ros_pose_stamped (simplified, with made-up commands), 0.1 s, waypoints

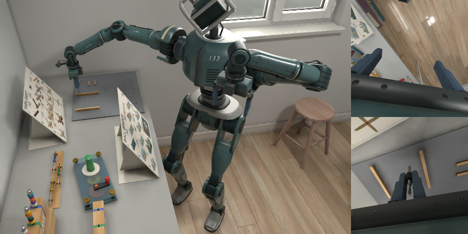R 244 -743 891, 0 0 -100, -74 -67 0, 13. L 359 261 1248, 0 0 -100, -4 100 0, 110. Base. Camera 1224 607 1932, -65 -43 -63, -57 82 2
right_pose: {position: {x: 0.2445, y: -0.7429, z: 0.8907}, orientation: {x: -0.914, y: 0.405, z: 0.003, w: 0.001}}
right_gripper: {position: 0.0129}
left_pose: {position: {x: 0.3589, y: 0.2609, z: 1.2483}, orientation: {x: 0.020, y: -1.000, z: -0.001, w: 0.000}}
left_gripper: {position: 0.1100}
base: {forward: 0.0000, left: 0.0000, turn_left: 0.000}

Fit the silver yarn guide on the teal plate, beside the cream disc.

right_pose: {position: {x: 0.2441, y: -0.7435, z: 0.8893}, orientation: {x: -0.914, y: 0.405, z: -0.001, w: -0.001}}
right_gripper: {position: 0.0000}
left_pose: {position: {x: 0.3576, y: 0.2601, z: 1.2478}, orientation: {x: 0.020, y: -1.000, z: -0.001, w: 0.000}}
base: {forward: 0.0070, left: 0.0079, turn_left: 0.000}
